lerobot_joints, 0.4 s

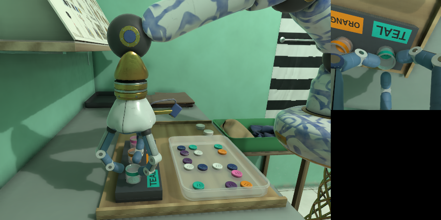R joints -33 62 -25 57 24 66 -69, 632 226 859, 0 0 -100, 18 98 0, 31, tips 0 -18 132, 22 13 136, -23 13 136. Torso joints 524. Base. Camera 570 592 1092, 0 -96 -28, -100 0 2
{"j1.pos": -32.9, "j2.pos": 61.9, "j3.pos": -25.0, "j4.pos": 57.0, "j5.pos": 24.2, "j6.pos": 65.5, "j7.pos": -69.4, "grip.pos": 22, "thumb_x.pos": 0.0, "thumb_y.pos": -18.1, "thumb_z.pos": 131.9, "index_x.pos": 22.3, "index_y.pos": 12.8, "index_z.pos": 136.4, "middle_x.pos": -22.7, "middle_y.pos": 13.1, "middle_z.pos": 136.4, "t1.pos": 524.2, "forward.pos": 0.0, "left.pos": 0.0, "turn_left.pos": 0.0}

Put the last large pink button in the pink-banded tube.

{"j1.pos": -33.1, "j2.pos": 61.5, "j3.pos": -25.0, "j4.pos": 57.6, "j5.pos": 24.2, "j6.pos": 65.3, "j7.pos": -69.4, "grip.pos": 29, "thumb_x.pos": 0.0, "thumb_y.pos": -20.1, "thumb_z.pos": 132.9, "index_x.pos": 29.2, "index_y.pos": 16.7, "index_z.pos": 135.1, "middle_x.pos": -29.6, "middle_y.pos": 17.0, "middle_z.pos": 135.1, "t1.pos": 524.2, "forward.pos": 0.0, "left.pos": 0.0, "turn_left.pos": 0.0}
